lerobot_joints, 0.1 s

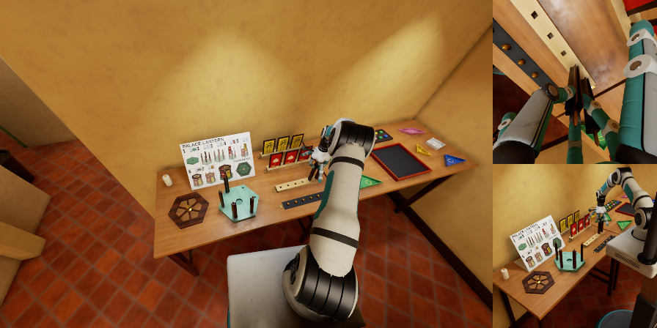R joints 29 62 68 0 49 53, 644 -318 982, 0 0 -100, 15 -99 0, 8, tips 0 -11 147, 102 -33 138, 7 10 147, -7 10 146, -103 -33 137. Torso joints 873. Base. Camera 20 175 1816, 64 -8 -76, -13 -99 0
{"j1.pos": 28.7, "j2.pos": 62.5, "j3.pos": 68.2, "j4.pos": 0.1, "j5.pos": 49.3, "j6.pos": 52.9, "grip.pos": 5, "thumb_x.pos": 0.0, "thumb_y.pos": -10.9, "thumb_z.pos": 146.6, "index_x.pos": 102.1, "index_y.pos": -33.0, "index_z.pos": 138.3, "middle_x.pos": 6.9, "middle_y.pos": 9.8, "middle_z.pos": 146.7, "ring_x.pos": -7.4, "ring_y.pos": 10.3, "ring_z.pos": 146.2, "little_x.pos": -102.5, "little_y.pos": -33.2, "little_z.pos": 137.4, "t1.pos": 873.5, "forward.pos": 0.0, "left.pos": 0.0, "turn_left.pos": 0.0}

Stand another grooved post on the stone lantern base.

{"j1.pos": 28.6, "j2.pos": 62.1, "j3.pos": 68.6, "j4.pos": 0.1, "j5.pos": 49.3, "j6.pos": 52.9, "grip.pos": 3, "thumb_x.pos": 0.0, "thumb_y.pos": 13.4, "thumb_z.pos": 129.4, "index_x.pos": 97.1, "index_y.pos": -31.0, "index_z.pos": 141.3, "middle_x.pos": -6.3, "middle_y.pos": -8.8, "middle_z.pos": 131.5, "ring_x.pos": 5.0, "ring_y.pos": -6.3, "ring_z.pos": 132.4, "little_x.pos": -96.5, "little_y.pos": -31.2, "little_z.pos": 141.4, "t1.pos": 873.5, "forward.pos": -0.2, "left.pos": 0.2, "turn_left.pos": 0.0}
